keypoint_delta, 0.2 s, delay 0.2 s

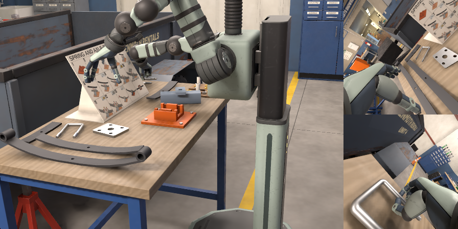R -162 576 2158, 0 100 1, 36 -1 93, 0, tips 15 31 90, 15 49 91, 5 37 55, -8 34 50. L -221 330 1261, 0 100 0, 94 0 -34, 81, tips 13 10 103, 18 -89 104, 3 -89 105, -11 -90 102. Base. Camera 1388, -1 34 94, 100 3 0

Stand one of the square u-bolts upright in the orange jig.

R500482500499500495502500504t503517489i504484489m500501498r500502497 L500500500500501500500501500 B500500500
